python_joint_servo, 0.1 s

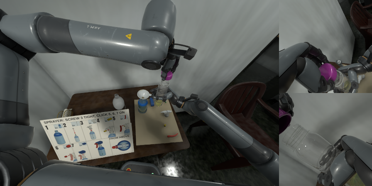R joints 6 56 -24 129 114 -19 32, 472 -33 299, -17 98 0, 98 17 -3, 11, tips 15 19 121, 24 54 126, 6 38 120, -12 44 120. L joints 105 54 -74 126 78 -69 69, 466 -79 433, 1 0 -100, -84 54 -1, 38, tips 17 -20 123, 26 -74 125, 6 -74 124, -14 -43 56. Torso joints 699. Base. Head 6 49. Camera 128 8 681, 66 7 -75, 10 -100 0
right.servo_j([0.099, 0.983, -0.414, 2.246, 1.994, -0.337, 0.556])
right.gripper.move(0.011)
right.move_thumb(0.015, 0.019, 0.121)
right.move_index(0.024, 0.054, 0.126)
right.move_middle(0.006, 0.038, 0.120)
right.move_ring(-0.012, 0.044, 0.120)
left.servo_j([1.824, 0.945, -1.294, 2.206, 1.362, -1.207, 1.210])
left.gripper.move(0.038)
left.move_thumb(0.017, -0.020, 0.123)
left.move_index(0.026, -0.074, 0.125)
left.move_middle(0.006, -0.074, 0.124)
left.move_ring(-0.014, -0.043, 0.056)
torso.move(0.699)
base.move(0.000, 0.000, 0.000)
head.move(0.100, 0.849)

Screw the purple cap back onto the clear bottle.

right.servo_j([0.100, 0.986, -0.414, 2.247, 1.993, -0.337, 0.558])
right.gripper.move(0.000)
right.move_thumb(0.019, 0.046, 0.116)
right.move_index(0.022, 0.030, 0.115)
right.move_ring(-0.012, 0.043, 0.119)
left.servo_j([1.839, 0.928, -1.312, 2.218, 1.326, -1.230, 1.228])
left.gripper.move(0.023)
left.move_thumb(0.019, -0.050, 0.114)
left.move_index(0.025, -0.057, 0.121)
left.move_middle(0.006, -0.059, 0.119)
left.move_ring(-0.013, -0.043, 0.056)
head.move(0.101, 0.848)
